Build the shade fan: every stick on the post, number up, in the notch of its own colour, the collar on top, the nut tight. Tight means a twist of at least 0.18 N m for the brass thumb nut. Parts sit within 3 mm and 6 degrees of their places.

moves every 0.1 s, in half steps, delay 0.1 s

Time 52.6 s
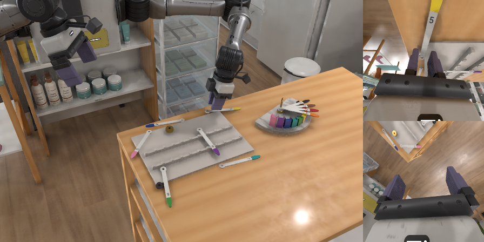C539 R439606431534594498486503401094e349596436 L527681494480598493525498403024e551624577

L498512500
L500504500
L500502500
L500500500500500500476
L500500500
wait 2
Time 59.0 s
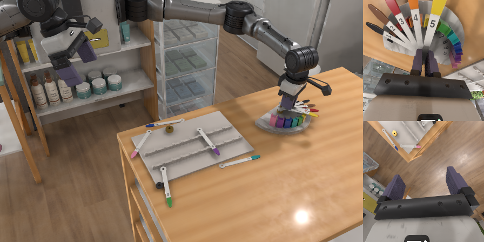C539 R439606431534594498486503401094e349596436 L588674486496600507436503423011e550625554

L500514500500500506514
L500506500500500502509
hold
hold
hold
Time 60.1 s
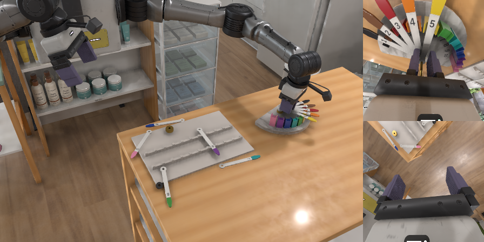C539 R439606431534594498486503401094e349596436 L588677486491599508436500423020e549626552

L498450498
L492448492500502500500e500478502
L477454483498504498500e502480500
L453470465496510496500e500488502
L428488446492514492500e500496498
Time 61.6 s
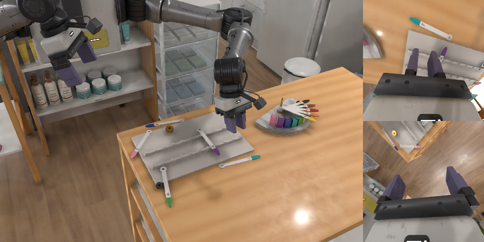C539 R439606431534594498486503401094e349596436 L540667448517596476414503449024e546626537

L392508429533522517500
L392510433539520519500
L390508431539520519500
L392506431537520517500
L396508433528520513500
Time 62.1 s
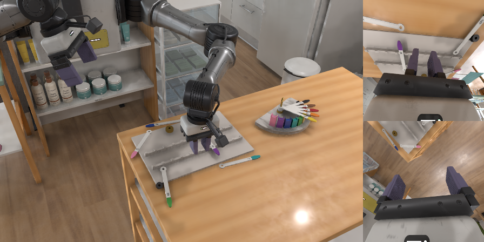C539 R439606431534594498486503401094e349596436 L508669428500600503405501467024e528626506

L406508439520518509500
L431506454512512506500
L457502469506508502500
L482502487
hold
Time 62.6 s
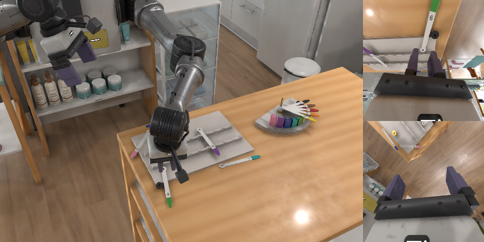C539 R439606431534594498486503401094e349596436 L487671414494598521402498481024e502626486

hold
hold
hold
L500510506
L500522512e516508511
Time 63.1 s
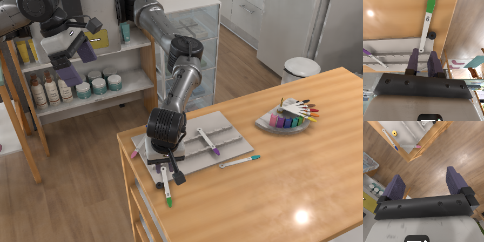C539 R439606431534594498486503401094e349596436 L486671414494598520402498481024e501626485

L499540520e522518515
L499550522e523526517
L499550518500502502500
L498540510
L500524504
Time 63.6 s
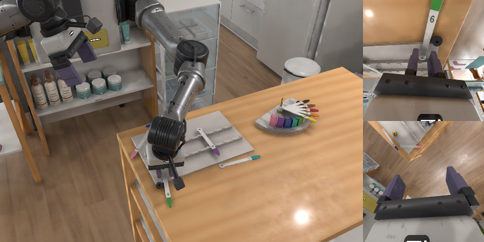C539 R439606431534594498486503401094e349596436 L486681418494598521402498482024e506631489

L500512502
L500504500
hold
L500502500500500500476
hold
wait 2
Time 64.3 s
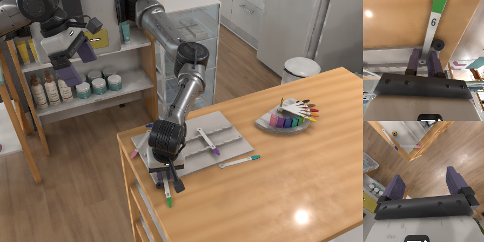C539 R439606431534594498486503401094e349596436 L486684419494598520402497482024e506633489

hold
hold
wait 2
L498496500
L498486500
L500468500
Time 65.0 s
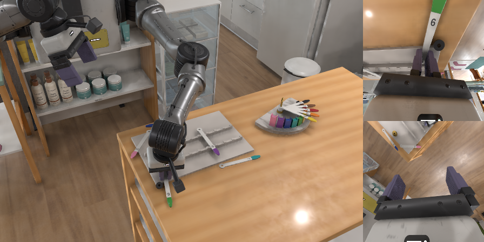C539 R439606431534594498486503401094e349596436 L486684419494598520402497482011e506633489

L502450498
L500448500
L500458500
L500476500
hold
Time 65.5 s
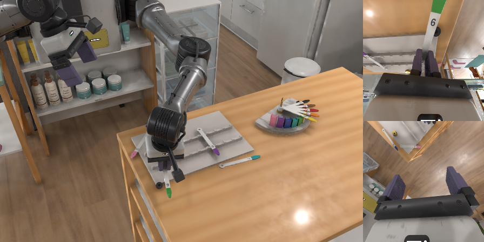C539 R439606431534594498486503401094e349596436 L486673419494598520402497482011e507628489

L500498500
hold
hold
hold
L514498510498498498500
L533496521496496498500
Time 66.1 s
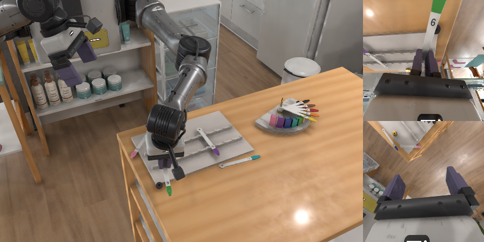C539 R439606431534594498486503401094e349596436 L486672419494598520402497482011e507628489

L561494538490492496500e570492550
L584494551484490494500
L602490563476488489500
L608490565470488487500
L610488565463488483500
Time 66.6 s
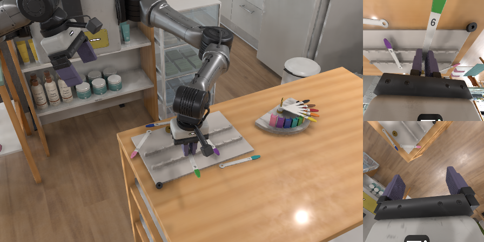C539 R439606431534594498486503401094e349596436 L503671429498600508403500475011e526627504

L612490565461488481500
L610490565467486481500e564490620
L608488567476486485500
L608486569488486492500
L606490573502488500500
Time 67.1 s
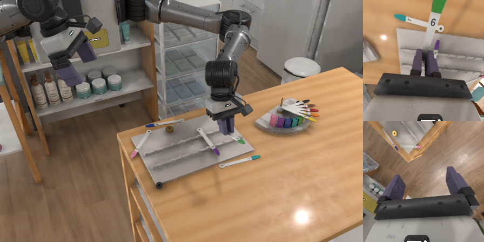C539 R439606431534594498486503401094e349596436 L535667448515596478408506462011e545625535

L604490575516488507500
L604490577526488515500
L604490577531488521500
L602490577531488523500e504482510
L600490577527486521500
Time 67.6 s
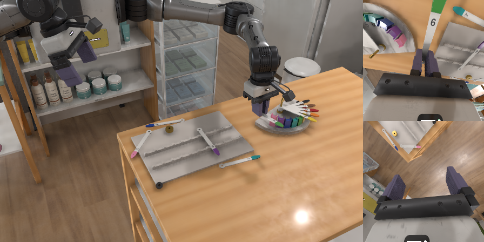C539 R439606431534594498486503401094e349596436 L563665468505600497412503453011e549623550

L600488575523486517500
L588492565516490513500
L574500552510492508500
L547510533506494502500
L522516515
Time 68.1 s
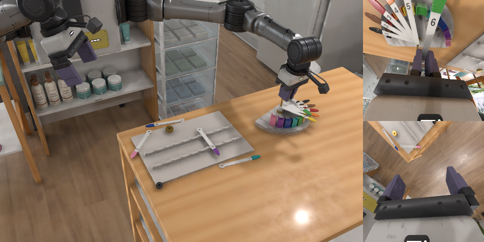C539 R439606431534594498486503401094e349596436 L585663485491599512417499445011e550621551

L506516502
L502514500
L500510498
hold
hold
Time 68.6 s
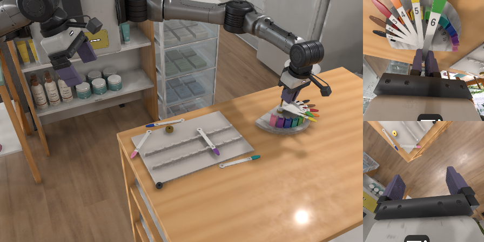C539 R439606431534594498486503401094e349596436 L587667486492599513417500444011e550622551

L500500500
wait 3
L500502500
L498504500
L498506502498500494500
L498508502496500488500
L498512502493500482500
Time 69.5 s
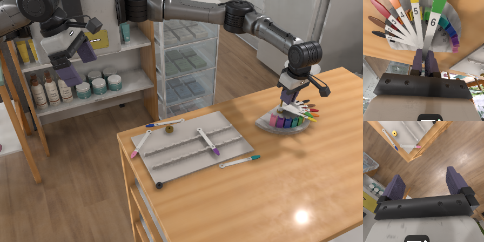C539 R439606431534594498486503401094e349596436 L587667486493599512417501444011e550622551

L498516500491500480500
L498518500
L498518500
L500514500
L500510500500500504500
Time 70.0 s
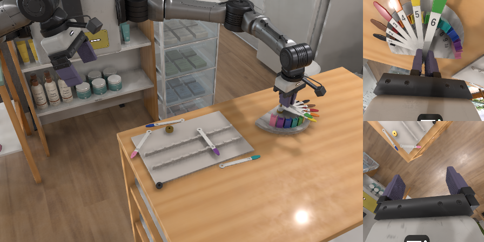C539 R439606431534594498486503401094e349596436 L587671486505600508418508444011e550623557

hold
hold
hold
L500504500502500504500
L500508500502500510500
L500514500504500514500
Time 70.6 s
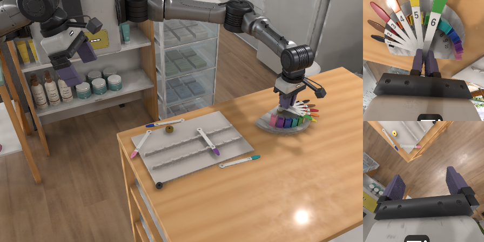C539 R439606431534594498486503401094e349596436 L587672486502600508417506444011e550624556

L500518500504500514500
L500516500504500510500
L500510500502500504514
L500506500500500502509
hold
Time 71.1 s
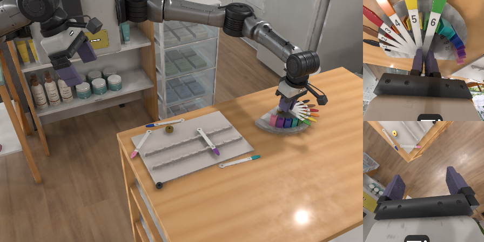C539 R439606431534594498486503401094e349596436 L587676486493599511417500444011e549626552

hold
L500500500
hold
hold
L500492500
L500482500
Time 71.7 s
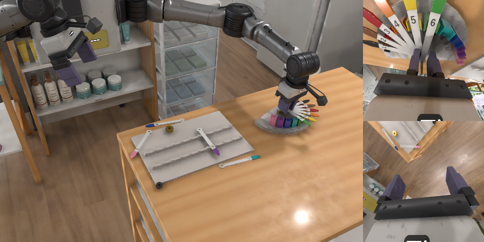C539 R439606431534594498486503401094e349596436 L587676486492599511417500444020e549626552

L500464500e502478502
L498452498e502476500
L492452488500492498500
L477464475502482498500
L454480447500466496500
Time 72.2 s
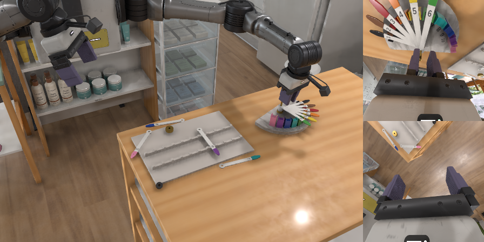C539 R439606431534594498486503401094e349596436 L586666485493599511419500441020e550622552

L436498424498450496500
L423512410496440498500
L417516405494436502500
L415516403494432504500e482508441
L415518403494432508500
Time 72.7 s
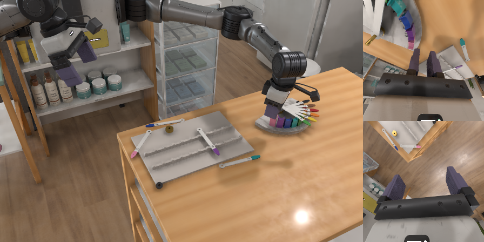C539 R439606431534594498486503401094e349596436 L567667463490599504457499410020e547624541

L417516403494432510500
L415516403498434510500
L419516406502438510500
L425516414504442510500
L444512438504456508500
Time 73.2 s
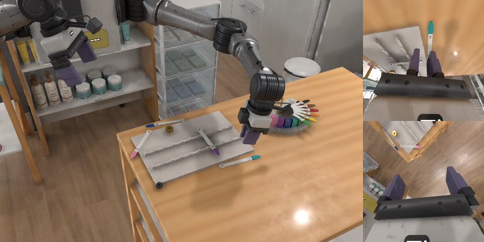C539 R439606431534594498486503401094e349596436 L545671438482598495515497401020e539627523

L465506461504472504500
L483502483502486500500
L496500494500496500500
hold
hold
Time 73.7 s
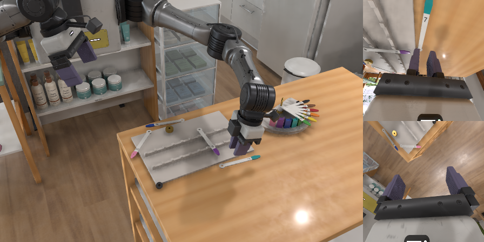C539 R439606431534594498486503401094e349596436 L539672431481598494532500405020e534629515

hold
L500506500500500502480
L498510502498500504500
L498518504496500508500
L498522506496500510500
L498528504496500512500
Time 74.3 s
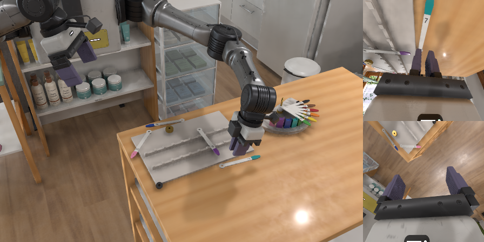C539 R439606431534594498486503401094e349596436 L539674431478597492532500405009e534630515

L498530504496502512500e500514506
L498532504496500508500e502512506
L500530502498500504500
L498526502
L500520500
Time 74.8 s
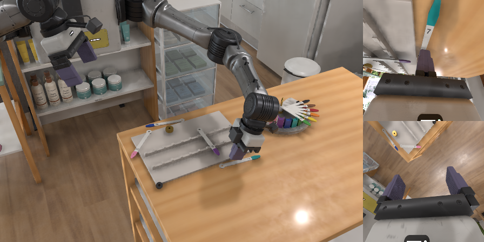C539 R439606431534594498486503401094e349596436 L538681432470595490532500405000e534634517

L500514500
L500508500
L500506500
hold
hold
hold
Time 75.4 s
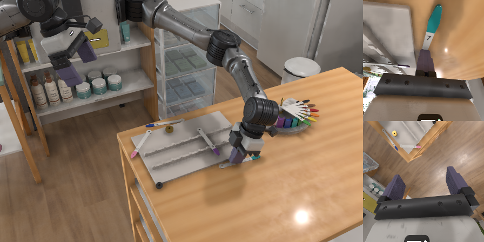C539 R439606431534594498486503401094e349596436 L538685432470595490532500405000e534635516

hold
L500504500
L500504496
L502502494
L502502492
L502500492
L502494494
L500486496500500500519
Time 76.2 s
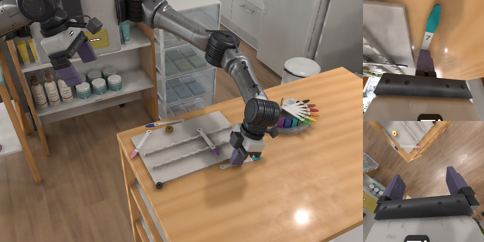C539 R439606431534594498486503401094e349596436 L539685431470595490532500405000e532635514

L500478498
L500474498500500496500
L502472496502500492500
L502470494504500490500
L502468492504500488500
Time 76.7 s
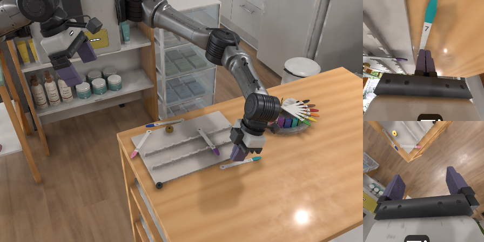C539 R439606431534594498486503401094e349596436 L539680430472596490532500405005e533633514

L502470492504500488500
L502478494504500492500
L502484496502500496500
L502494500502500498500
L500498500
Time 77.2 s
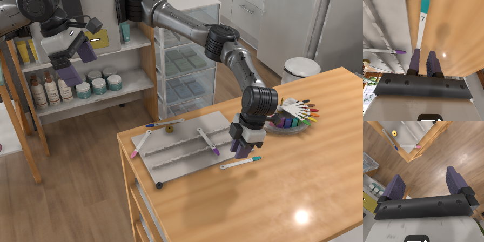C539 R439606431534594498486503401094e349596436 L539673428480598493532500405019e532628511

hold
hold
hold
L502512506500500496500
L502526510502500492500
L502544516504500490500
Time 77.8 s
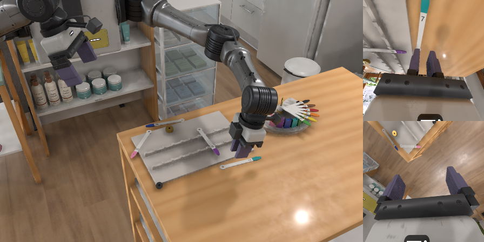C539 R439606431534594498486503401094e349596436 L539673428481598494532500405019e532628512

L502554514504500490500e504516510
L502554512504500492500e502512506
L500540504e498512502
L500524500
L500512500
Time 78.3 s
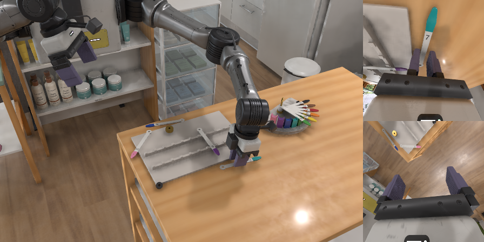C539 R439606431534594498486503401094e349596436 L540685432489599496532500405019e533632514

L500506500
L500504500500500500481
hold
hold
hold
hold
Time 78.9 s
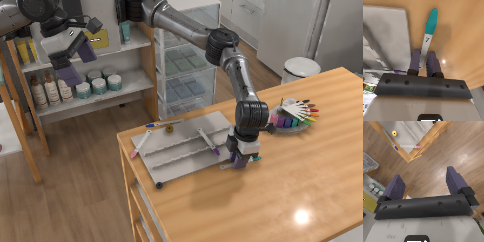C539 R439606431534594498486503401094e349596436 L540687431489599496532500405017e532633513

hold
L498502502
L498492502
L500480502
L500458500
L500446500
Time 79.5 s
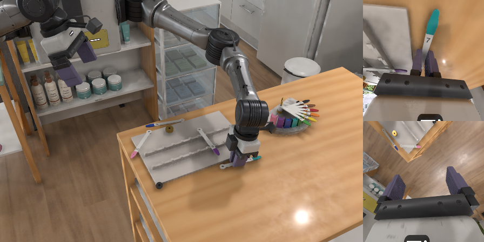C539 R439606431534594498486503401094e349596436 L540685432489599496532500405011e533632514

L500450500
L502466500
L500484500
hold
hold
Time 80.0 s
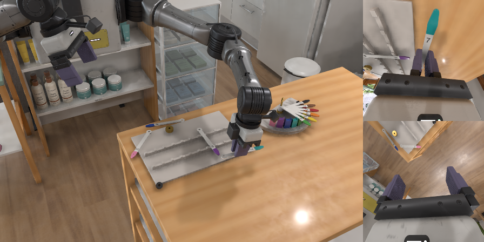C539 R439606431534594498486503401094e349596436 L540675432489599496532500405011e534628514

L500500500
L502500502500502500500
L512496512498512500500
L527492527498524498500
L552488550498546498500
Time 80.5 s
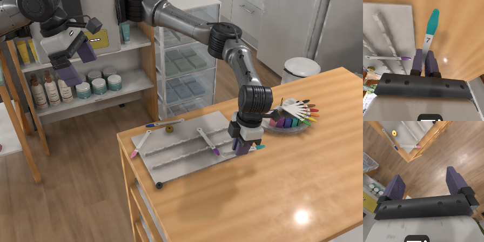C539 R439606431534594498486503401094e349596436 L542674433489599496526499404011e534628515

L570482570498566496500
L585478583500580496500e536480557
L589476589504586496500e530478559
L591476591506588498500e526478555
L591476591506588500500
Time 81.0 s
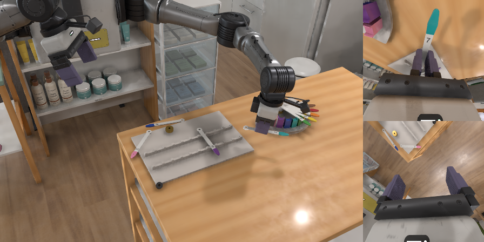C539 R439606431534594498486503401094e349596436 L559670450491600502470499405011e542624529

L591476589506586502500
L589476587506584504500
L578484578504576504500
L564492564502562504500
L541504541500540502500
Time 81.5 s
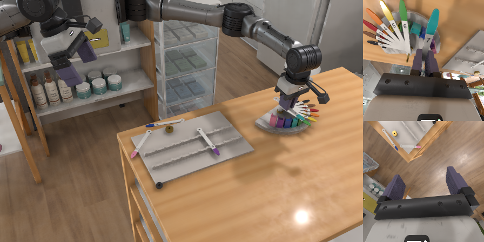C539 R439606431534594498486503401094e349596436 L582664473494599512413501451011e547621540

L519512519500520502500
L506516506
L502514500500502500500
L500508498
L498504498
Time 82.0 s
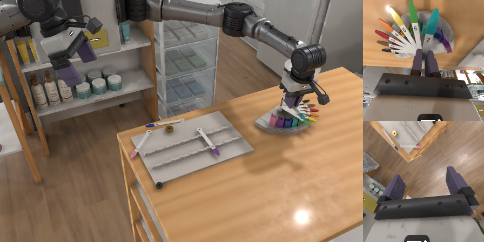C539 R439606431534594498486503401094e349596436 L588667479495599513405500469011e548621543

L500502500
hold
hold
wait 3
L500502500500500498500
L500506502496500492500
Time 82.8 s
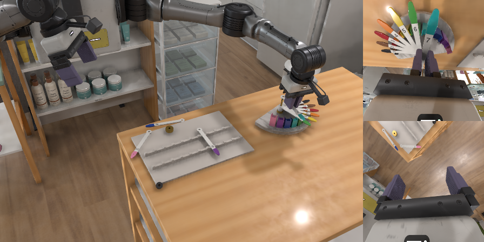C539 R439606431534594498486503401094e349596436 L588667479495599513405500469011e548622543

L498508502492500486500
L498510502488500484500
L498512502488500484500
L500514502
L500516500
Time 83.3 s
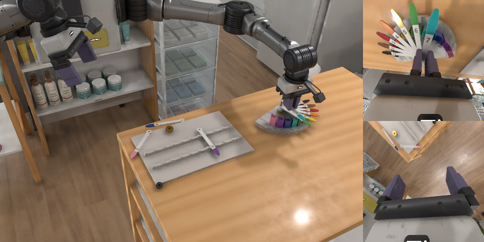C539 R439606431534594498486503401094e349596436 L588669479507600505405508469011e549622551

L500512500500500504500
L500508500e502496490
L502504500502500504500
hold
L500500500500500500500
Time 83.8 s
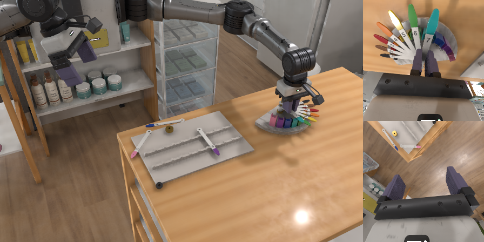C539 R439606431534594498486503401094e349596436 L588672479505600505405507469011e549623550

hold
hold
L500504500502500504500
L500508500504500506500
L500514500508500510500
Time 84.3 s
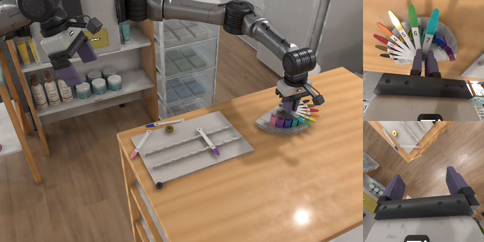C539 R439606431534594498486503401094e349596436 L588672479504600505405506468011e549623550

L500518500508500512500
L500516500506500510500
L500510500504500506514
L500504500502500502509
hold
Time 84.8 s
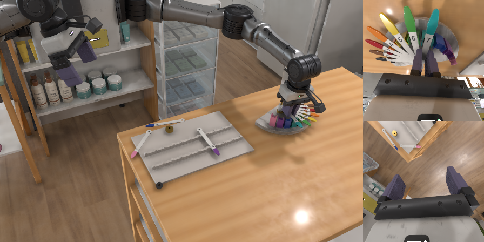C539 R439606431534594498486503401094e349596436 L588675479496599511405500469011e548624544

hold
hold
hold
hold
hold
L500494500
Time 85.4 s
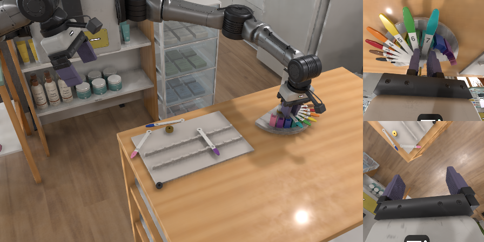C539 R439606431534594498486503401094e349596436 L588676479496599511405500469020e548624544

L500484500
L496468500500502500500
L488460500500506500500
L466462501498516500500
L440472502494528498500
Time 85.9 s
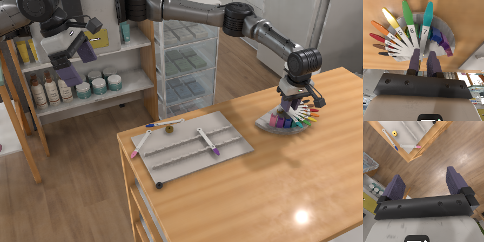C539 R439606431534594498486503401094e349596436 L587670479497599511404500470020e548622545

L412486503490542494500
L392500501488552492500
L380506500486558488500e508494558
L380510500484558485500
L380510500483558483500
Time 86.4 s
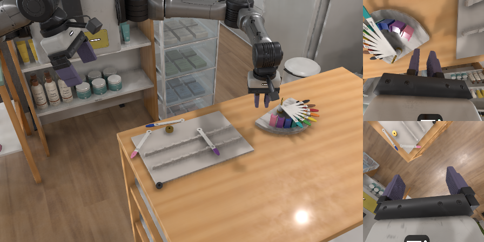C539 R439606431534594498486503401094e349596436 L561667479508600500401508514020e551621560

L378510500489558482500
L378510502498558484500
L378510504506558488500
L376510504516558494500
L376512504524556495500
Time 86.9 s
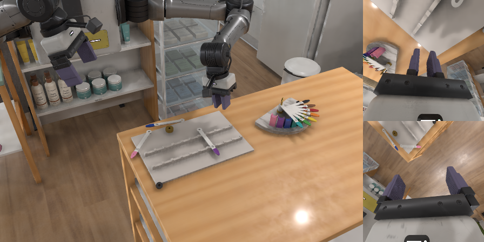C539 R439606431534594498486503401094e349596436 L532669480518598489420522556020e551622562

L376512506528556497500e487502416
L378510508528554499500
L384508506526552499500
L394510505522546499500
L422506504514534500500
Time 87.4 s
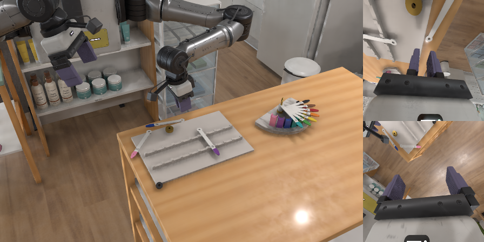C539 R439606431534594498486503401094e349596436 L498672482519598503462505592020e547624541

L450504504508522502500
L478502501504510502500
L492502500
hold
L500500500500500500500
hold
